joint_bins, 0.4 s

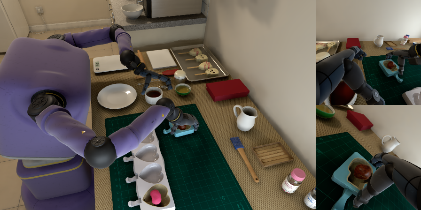R joints 124 58 -106 101 70 -56 46, 673 -315 23, 0 1 -100, 100 7 0, 83, tips 16 -14 103, 26 91 106, 7 91 106. L joints 115 9 -88 101 47 -62 124, 594 -142 113, 5 -70 -71, -100 -7 0, 83, tips 17 25 96, 26 -105 98, 7 -105 98. Torso joints 103. Camera 409 -924 768, 17 72 -68, 97 -24 0

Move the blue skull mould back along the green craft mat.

131 129 130 130 129 123 129 219 129 142 130 128 115 129 128 120 129 128 128 128 128 128 128 128 255 128 128 128 128 128 128 128 128 128 128
